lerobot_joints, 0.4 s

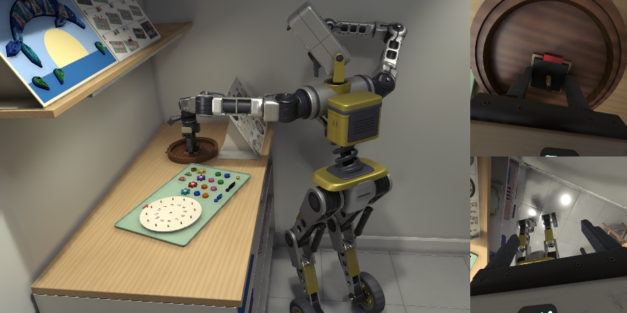R joints 138 46 -107 109 -54 97 -120, 359 -185 301, 0 0 -100, 0 -100 0, 110. L joints 98 60 -116 67 -79 74 61, 492 468 31, 0 0 -100, 83 -55 0, 56. Torso joints 388. Base. Camera -1215 955 823, 83 -34 -44, -41 -91 -7
{"right_j1.pos": 137.8, "right_j2.pos": 45.9, "right_j3.pos": -107.1, "right_j4.pos": 108.5, "right_j5.pos": -53.7, "right_j6.pos": 97.5, "right_j7.pos": -120.0, "right_grip.pos": 100, "left_j1.pos": 97.9, "left_j2.pos": 60.2, "left_j3.pos": -115.9, "left_j4.pos": 67.3, "left_j5.pos": -78.7, "left_j6.pos": 74.0, "left_j7.pos": 61.1, "left_grip.pos": 51, "t1.pos": 387.6, "forward.pos": 0.0, "left.pos": 0.0, "turn_left.pos": 0.0}

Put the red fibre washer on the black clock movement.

{"right_j1.pos": 137.8, "right_j2.pos": 45.9, "right_j3.pos": -107.1, "right_j4.pos": 108.6, "right_j5.pos": -53.7, "right_j6.pos": 97.5, "right_j7.pos": -120.0, "right_grip.pos": 100, "left_j1.pos": 98.6, "left_j2.pos": 60.4, "left_j3.pos": -115.8, "left_j4.pos": 67.8, "left_j5.pos": -78.9, "left_j6.pos": 74.7, "left_j7.pos": 61.3, "left_grip.pos": 64, "t1.pos": 387.7, "forward.pos": -0.2, "left.pos": 0.0, "turn_left.pos": 0.0}
